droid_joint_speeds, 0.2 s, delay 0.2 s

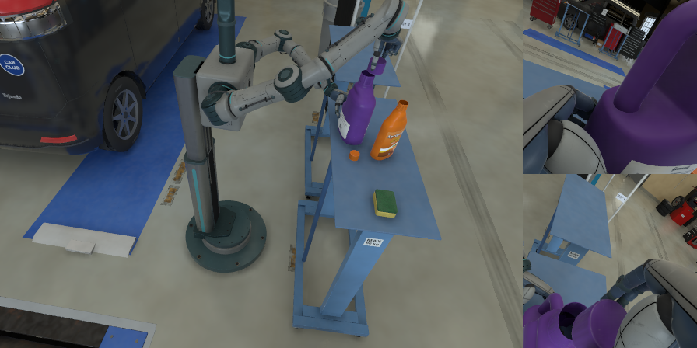R joints 119 8 107 36 -31 -115 9, 595 0 1334, 0 0 -100, 38 93 0, 49, tips 16 11 123, 25 74 123, 6 76 123, -8 29 64, -16 31 56. L joints 80 69 90 123 -143 -25 136, 564 60 1061, 22 -89 -41, -97 -24 -1, 79, tips 16 -4 123, 21 -99 120, 4 -97 123, -12 -95 120, -28 -103 97. Torso joints 833. Camera 373 -1104 1845, -10 68 -73, 98 19 4

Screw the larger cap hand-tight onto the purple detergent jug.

[0.00, 0.00, 0.00, -0.01, 0.00, 0.00, 0.00, 0.63, 0.006, 0.004, 0.001, 0.000, 0.000, 0.000, 0.000, 0.000, 0.000, 0.000, 0.000, 0.000, 0.000, 0.000, 0.000, 0.00, 0.01, 0.00, 0.01, 0.00, 0.00, 0.00, 0.31, 0.000, 0.000, 0.000, 0.000, 0.000, 0.000, 0.000, 0.000, 0.000, 0.000, 0.000, 0.000, 0.000, 0.000, 0.000, 0.000]
